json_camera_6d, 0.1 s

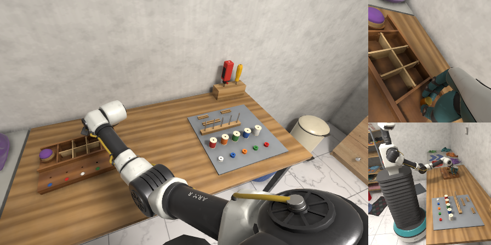R -337 63 780, -3 71 71, -77 -47 44, 12, tips 15 32 124, 24 59 126, 6 59 125, -10 43 56, -22 42 51. Base. Head -37 43. Camera 1453, 2 -71 -70
{"arm": {"position": [-0.337, 0.063, 0.780], "rotation": [-0.639, 0.531, -0.556, -0.768, -0.469, 0.436], "gripper": 0.012, "thumb": [0.015, 0.032, 0.124], "index": [0.024, 0.059, 0.126], "middle": [0.006, 0.059, 0.125], "ring": [-0.010, 0.043, 0.056], "little": [-0.022, 0.042, 0.051]}, "base": [0.000, 0.000, 0.000], "head": [-0.643, 0.743]}

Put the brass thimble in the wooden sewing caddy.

{"arm": {"position": [-0.337, 0.061, 0.777], "rotation": [-0.639, 0.531, -0.556, -0.768, -0.469, 0.435], "gripper": 0.022, "thumb": [0.015, 0.026, 0.124], "index": [0.024, 0.066, 0.125], "middle": [0.006, 0.066, 0.125], "ring": [-0.010, 0.043, 0.056], "little": [-0.021, 0.041, 0.052]}, "base": [0.000, 0.000, 0.000], "head": [-0.641, 0.743]}
